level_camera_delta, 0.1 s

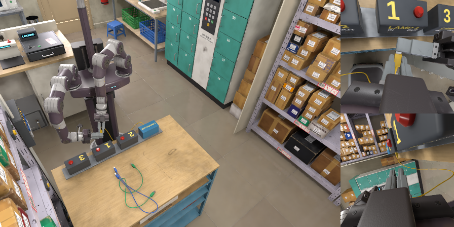R -411 1248 1031, 91 25 33, -24 97 -8, 7. L -419 1244 1071, -3 84 -54, -91 -25 -34, 15. Base. Camera 1358, 4 70 71, 100 -5 0

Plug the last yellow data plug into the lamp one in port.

R500500500500500500533 L500500500500500500485 B500500500
